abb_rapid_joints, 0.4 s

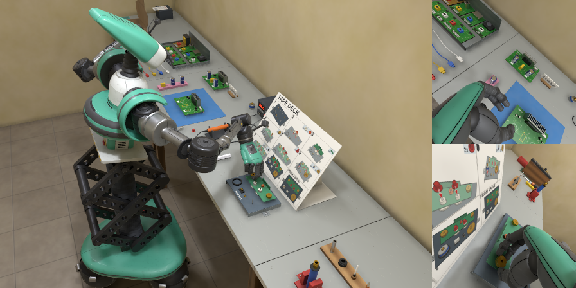R joints 102 73 -103 118 58 -106 132, 439 -387 48, -1 0 -100, 3 -100 0, 16, tips 7 29 123, 25 59 125, 3 60 125, -10 42 56, -22 42 51. L joints 138 128 -101 128 93 -83 80, 364 425 199, 33 -72 -61, -53 -67 51, 32, tips 15 -24 124, 24 -70 125, 6 -70 125, -10 -40 66, -21 -39 60. Torso joints 193. Base. Camera -209 -1427 1096, 33 73 -60, 91 -41 2
T_ROB_R: MoveAbsJ [102.1,73.2,-102.5,118.3,58.4,-106.1,132.5], vmax, fine, tool0;
T_ROB_R: g_MoveTo 16.0;
T_ROB_R: Set_thumb [7.4,28.6,123.3];
T_ROB_R: Set_index [24.5,59.1,124.7];
T_ROB_R: Set_middle [3.4,60.0,124.6];
T_ROB_R: Set_ring [-9.7,41.8,56.1];
T_ROB_R: Set_little [-22.1,41.7,51.1];
T_ROB_L: MoveAbsJ [138.1,127.7,-100.8,127.7,93.3,-82.6,80.2], vmax, fine, tool0;
T_ROB_L: g_MoveTo 31.8;
T_ROB_L: Set_thumb [14.6,-23.6,124.0];
T_ROB_L: Set_index [23.8,-70.4,125.4];
T_ROB_L: Set_middle [6.2,-70.4,125.4];
T_ROB_L: Set_ring [-9.9,-40.2,66.2];
T_ROB_L: Set_little [-21.1,-39.3,59.6];
Set_torso [193.2];
Set_base [0.0,0.0,0.0];

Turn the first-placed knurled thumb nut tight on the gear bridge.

T_ROB_R: MoveAbsJ [100.5,88.8,-102.5,129.9,44.4,-81.7,94.7], vmax, fine, tool0;
T_ROB_R: g_MoveTo 28.6;
T_ROB_R: Set_thumb [13.5,24.7,124.0];
T_ROB_R: Set_index [23.5,67.1,124.7];
T_ROB_R: Set_middle [5.6,68.1,125.5];
T_ROB_R: Set_ring [-9.7,40.5,61.1];
T_ROB_R: Set_little [-21.2,38.1,56.2];
T_ROB_L: MoveAbsJ [138.1,127.6,-100.9,127.5,93.2,-82.5,80.2], vmax, fine, tool0;
T_ROB_L: g_MoveTo 31.5;
T_ROB_L: Set_thumb [14.8,-23.0,123.9];
T_ROB_L: Set_index [23.8,-70.7,125.4];
T_ROB_L: Set_middle [6.2,-69.6,125.4];
T_ROB_L: Set_ring [-9.9,-40.3,65.6];
T_ROB_L: Set_little [-21.5,-39.2,59.1];
